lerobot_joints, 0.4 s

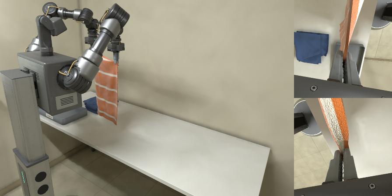R joints 142 5 -114 92 -71 51 -95, 474 -59 560, 0 0 -100, 100 0 0, 4. L joints 148 20 -123 99 -74 51 71, 474 198 579, 0 0 -100, -100 0 0, 4. Torso joints 866. Base. Camera -431 -1150 850, 70 62 -36, 67 -74 4
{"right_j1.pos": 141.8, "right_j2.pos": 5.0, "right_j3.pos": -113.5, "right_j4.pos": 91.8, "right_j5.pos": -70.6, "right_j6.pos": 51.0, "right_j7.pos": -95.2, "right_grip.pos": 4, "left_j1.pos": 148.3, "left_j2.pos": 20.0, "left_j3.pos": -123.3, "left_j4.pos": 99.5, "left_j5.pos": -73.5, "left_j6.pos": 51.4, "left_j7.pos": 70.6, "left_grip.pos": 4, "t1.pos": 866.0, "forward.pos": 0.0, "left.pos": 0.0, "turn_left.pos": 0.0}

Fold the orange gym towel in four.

{"right_j1.pos": 141.9, "right_j2.pos": 5.0, "right_j3.pos": -113.6, "right_j4.pos": 91.8, "right_j5.pos": -70.6, "right_j6.pos": 51.0, "right_j7.pos": -95.3, "right_grip.pos": 0, "left_j1.pos": 148.4, "left_j2.pos": 19.9, "left_j3.pos": -123.2, "left_j4.pos": 99.5, "left_j5.pos": -73.5, "left_j6.pos": 51.4, "left_j7.pos": 70.6, "left_grip.pos": 6, "t1.pos": 866.0, "forward.pos": -0.3, "left.pos": 0.0, "turn_left.pos": 0.0}
